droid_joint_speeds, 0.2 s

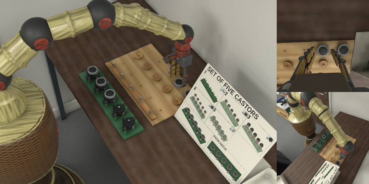R joints -10 55 22 51 0 52 -8, 789 131 49, 0 0 -100, 31 -95 0, 62. Torso joints 259. Base. Camera 314 -1071 1491, 14 62 -77, 97 -23 -1

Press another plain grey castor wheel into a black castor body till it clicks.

[0.00, 0.06, 0.01, -0.03, 0.00, -0.04, 0.00, 0.53, 0.000, 0.000, 0.000, 0.00]
